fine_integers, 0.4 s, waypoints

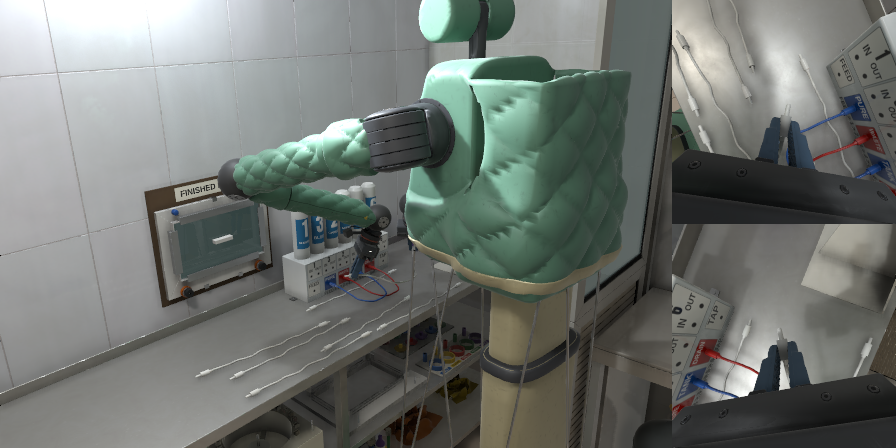R 585 -347 138, 25 -32 -91, -77 -63 1, 12. L 555 -27 137, 21 35 -91, 86 -51 0, 12. Base. Camera -763 1078 880, 75 -59 -31, -63 -78 -4
58469,-34686,13794,26273,-12403,5548,1180,55495,-2725,13668,-25117,-14254,-5386,1204,0,0,0

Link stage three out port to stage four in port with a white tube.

64239,-29913,13873,29241,-6235,6280,0,61835,-4259,13786,-28392,-8523,-6100,0,9,4,3
